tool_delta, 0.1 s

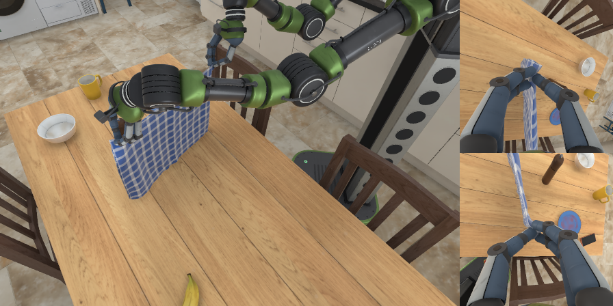R -53 533 834, -52 84 -15, -69 -31 65, 0, tips 0 -8 145, 12 1 147, -12 3 146. L -279 527 495, -42 91 -2, -73 -33 60, 0, tips 0 2 146, 12 -9 149, -12 -15 144. Camera 1640, 0 77 64, 100 0 0

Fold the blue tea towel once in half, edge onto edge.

R487437510500486495500t500525486i500480489m500482490 L491435513500499500500t500484491i500519492m500505498
